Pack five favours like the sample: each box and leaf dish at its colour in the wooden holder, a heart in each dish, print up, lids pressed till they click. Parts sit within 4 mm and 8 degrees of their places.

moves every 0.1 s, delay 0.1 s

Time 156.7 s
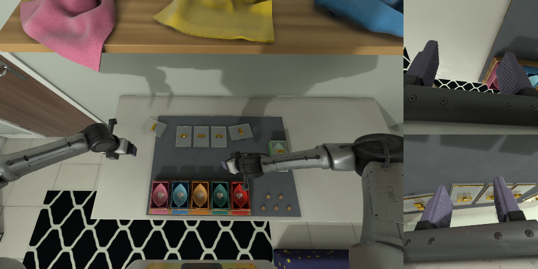C569 R531687295476594525408486462058e608599279 L416668296499600500600501499081e358589248 E500569

R487510551487515493500
R488512550487515492500
R489515547488516491500
R491516537489515492500
R494516524491513493500
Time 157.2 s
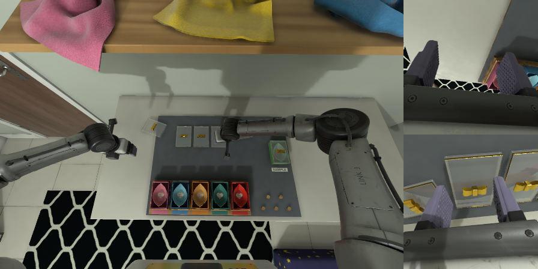C569 R525693321493599508401494490058e588598290 L416668296500600500600500499081e358589248 E500569

R498511511495508495500
R500504503
hold
hold
hold
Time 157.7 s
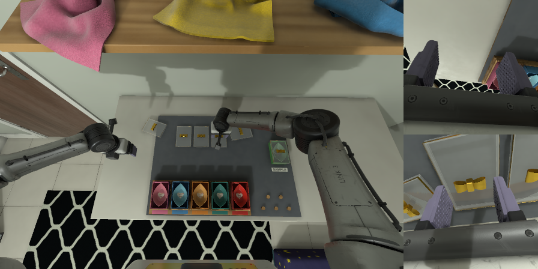C569 R523697327500600500400500502058e578602292 L416668296500600500600500499081e358589248 E500569

hold
R500507499
R500512499500499500479
R500512499
R500508500
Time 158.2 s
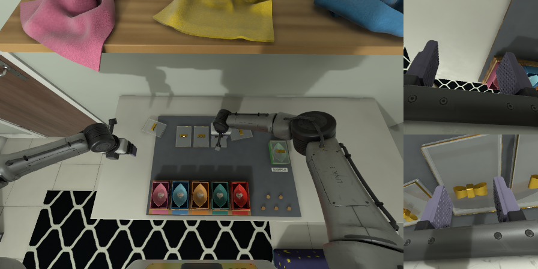C569 R523701327500600500400500501058e577605291 L416668296500600500600500499081e358589248 E500569

R500504500
hold
hold
hold
hold
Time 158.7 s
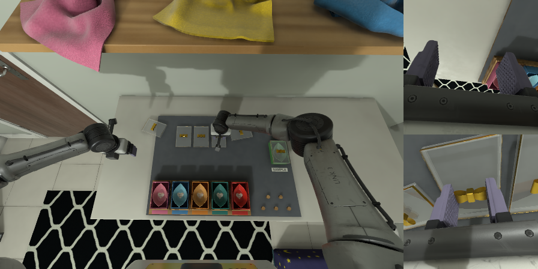C569 R523702327500600500400500501039e576606291 L416668296500600500600500499081e358589248 E500569

R500499499
R500492495
R500485488
R500482473
R499482459
R498483452e519487499
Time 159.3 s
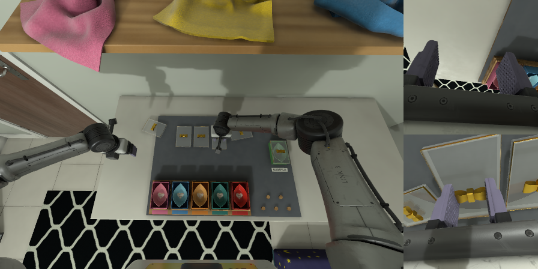C569 R523696318500600500400500501038e584600291 L416668296500600500600500499081e358589248 E500569

R498485450e517490498
R498487450e514495497
R499490448e511500496
R498491448
R498492448
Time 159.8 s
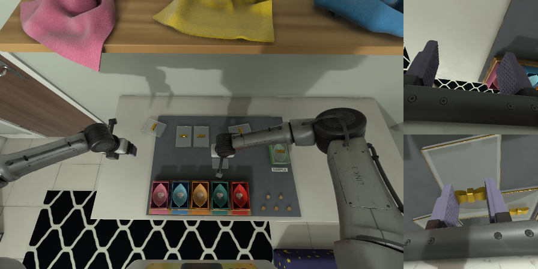C569 R522688291500600500400500501039e591598289 L416668296500600500600500499081e358589248 E500569

R498493448
R499495448
R499498448
R498500450
R498505460
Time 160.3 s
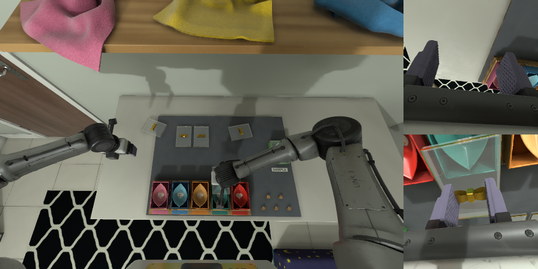C569 R521685265500600500400500501039e592604286 L416668296500600500600500499081e358589248 E500569

R499508472
R500506486
R500502496
hold
hold
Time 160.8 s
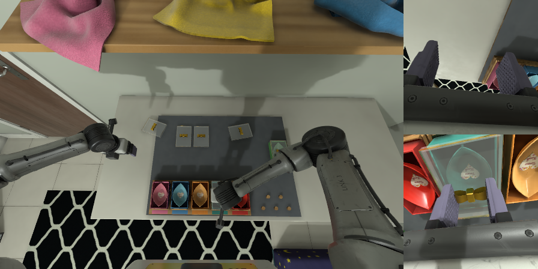C569 R520688252500600500400500501040e590612283 L416668296500600500600500499081e358589248 E500569

R500505500
R500510501499500500506
R499510501
R499508500
R500509500
